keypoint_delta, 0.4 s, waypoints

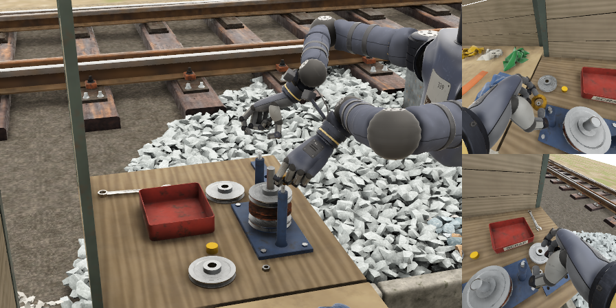R 69 728 1656, -22 90 -38, -87 0 50, 30, tips 16 16 107, 16 78 107, 6 43 74, -10 40 66, -22 39 60. L 122 733 1412, -34 90 29, 65 0 76, 19, tips 17 -23 107, 17 -69 108, 6 -45 63, -10 -43 56, -22 -42 51. Base. Camera 929, 0 42 91, 100 1 0

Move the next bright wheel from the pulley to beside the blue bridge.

R524517376504499497496499501t500500500i500500500m500500500r500500500l500500500 L504628445511500501523500530t501485494i503515493m500500500r500501500l501500500 B500500500
